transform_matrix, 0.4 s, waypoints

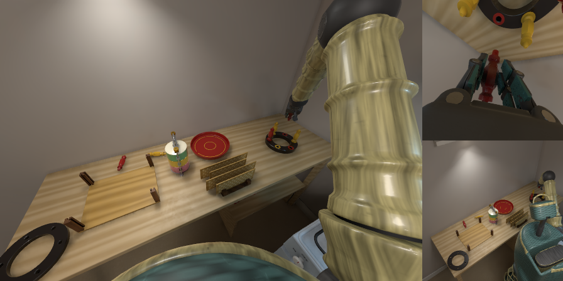R 892 -663 223, 54 -43 -72, 60 80 -3, 31. Base. Head -8 40. Camera 135 -13 699, 76 -11 -64, -14 -99 0
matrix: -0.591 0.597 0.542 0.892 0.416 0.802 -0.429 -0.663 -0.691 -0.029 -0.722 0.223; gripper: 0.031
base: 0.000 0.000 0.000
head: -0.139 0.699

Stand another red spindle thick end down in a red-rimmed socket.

matrix: -0.546 0.641 0.539 0.901 0.450 0.767 -0.457 -0.685 -0.706 -0.007 -0.708 0.123; gripper: 0.022
